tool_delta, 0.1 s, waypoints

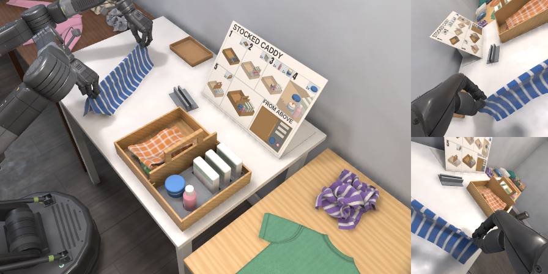R -386 844 926, 0 100 0, 90 0 -44, 0, tips 13 38 125, 24 47 125, 6 51 125, -10 43 56, -22 42 51. L -246 844 1218, 0 100 0, -90 1 44, 0, tips 14 -40 124, 24 -49 125, 6 -49 125, -10 -43 56, -22 -42 51. Base. Camera 1805, 1 76 65, 100 -1 0

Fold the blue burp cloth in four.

R500504471498499499500t507539479i493482491m499482489r499500501l501499500 L501511470500500495500t506462479i493519490m499519488r500500500l501501501 B500500500
